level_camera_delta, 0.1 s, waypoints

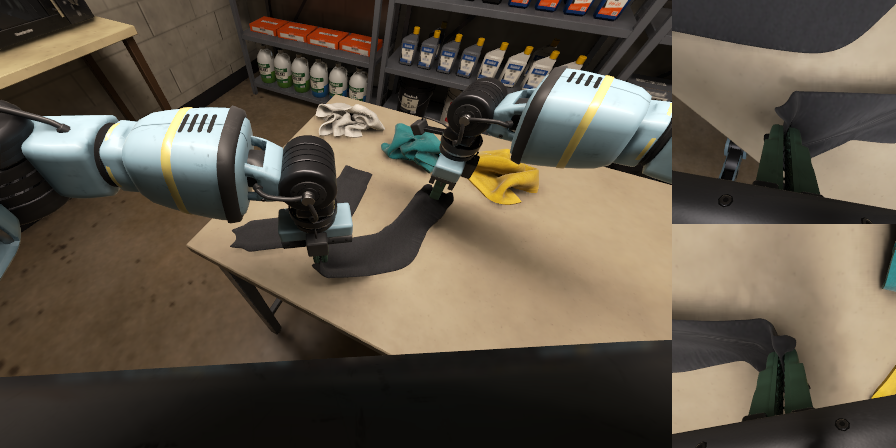R 228 440 406, 1 100 4, 47 -4 88, 4. L -30 436 240, 2 100 0, 99 -2 11, 4. Base. Head -3 54. Camera 1330, 0 81 58, 100 0 0

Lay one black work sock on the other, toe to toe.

R480502504499500501502 L490502505500504496502 B500499500 E500499
